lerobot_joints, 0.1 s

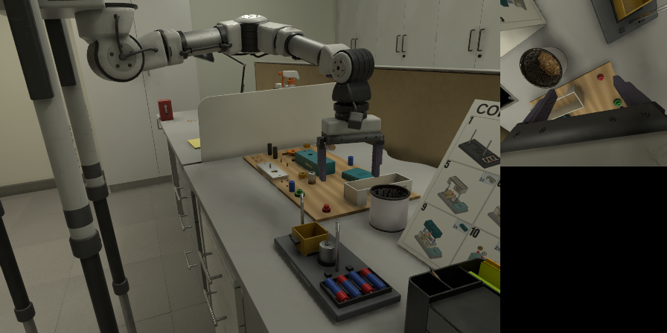R joints -16 97 103 99 85 76 24, 678 -278 109, -1 0 -100, -96 26 1, 106. Torso joints 651. Base. Camera 263 -887 382, 28 90 -32, 94 -32 -7
{"j1.pos": -15.8, "j2.pos": 96.7, "j3.pos": 103.0, "j4.pos": 98.9, "j5.pos": 84.8, "j6.pos": 76.1, "j7.pos": 23.6, "grip.pos": 96, "t1.pos": 651.1, "forward.pos": 0.0, "left.pos": 0.0, "turn_left.pos": 0.0}

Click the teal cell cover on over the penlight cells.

{"j1.pos": -20.5, "j2.pos": 96.0, "j3.pos": 102.7, "j4.pos": 95.1, "j5.pos": 84.9, "j6.pos": 77.0, "j7.pos": 54.8, "grip.pos": 100, "t1.pos": 651.1, "forward.pos": -0.1, "left.pos": 0.1, "turn_left.pos": 0.0}
